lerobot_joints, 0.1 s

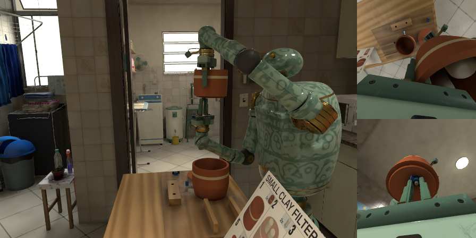R joints 20 -5 -13 108 -25 73 -97, 413 -143 407, -4 2 100, 90 44 3, 17. L joints 138 -7 -83 56 -120 149 -19, 419 -60 493, 4 3 -100, -48 -87 -4, 10. Torso joints 301. Base. Camera 635 1065 540, -8 -98 -18, -100 8 -2
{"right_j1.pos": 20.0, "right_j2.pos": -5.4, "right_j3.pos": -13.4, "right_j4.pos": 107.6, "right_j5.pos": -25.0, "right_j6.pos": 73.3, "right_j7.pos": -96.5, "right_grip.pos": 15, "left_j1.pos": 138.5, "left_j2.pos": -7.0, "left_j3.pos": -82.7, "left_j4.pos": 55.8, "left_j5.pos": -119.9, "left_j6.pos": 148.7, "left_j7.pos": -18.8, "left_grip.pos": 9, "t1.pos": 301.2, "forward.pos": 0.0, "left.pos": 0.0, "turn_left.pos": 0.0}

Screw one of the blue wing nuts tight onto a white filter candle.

{"right_j1.pos": 19.6, "right_j2.pos": -5.4, "right_j3.pos": -13.4, "right_j4.pos": 107.1, "right_j5.pos": -25.3, "right_j6.pos": 74.5, "right_j7.pos": -97.0, "right_grip.pos": 0, "left_j1.pos": 138.1, "left_j2.pos": -6.4, "left_j3.pos": -81.2, "left_j4.pos": 55.4, "left_j5.pos": -119.3, "left_j6.pos": 148.5, "left_j7.pos": -18.3, "left_grip.pos": 0, "t1.pos": 301.5, "forward.pos": 0.0, "left.pos": 0.0, "turn_left.pos": 0.0}
